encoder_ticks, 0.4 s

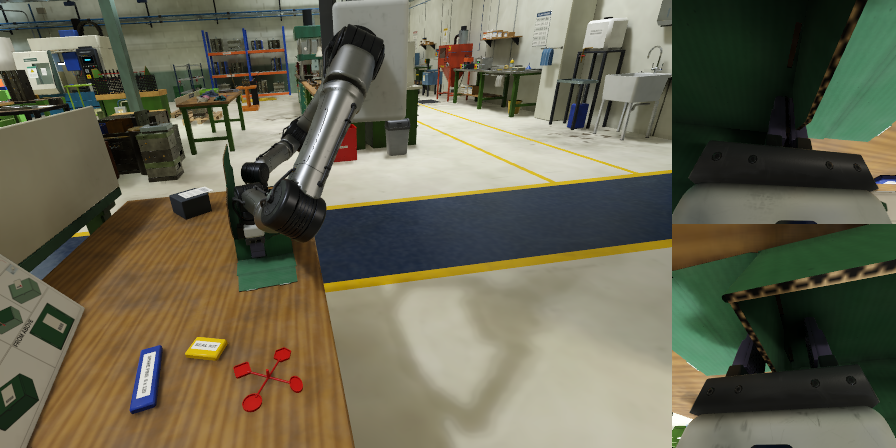R joints 37 24 -79 98 41 -84 58, 379 -59 819, 0 0 -100, -23 97 0, 48. L joints 26 41 -68 110 38 -82 76, 345 184 823, 2 0 -100, -23 97 0, 3. Torso joints 471. Base. Camera 77 1099 1332, 3 -90 -43, -100 -1 -6
2468,2319,1149,3158,2516,1092,2709,48,2340,2517,1270,3303,2480,1114,2916,3,471,0,0,2048

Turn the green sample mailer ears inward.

2467,2319,1148,3154,2510,1097,2708,8,2338,2514,1269,3292,2490,1117,2911,43,471,0,0,2048
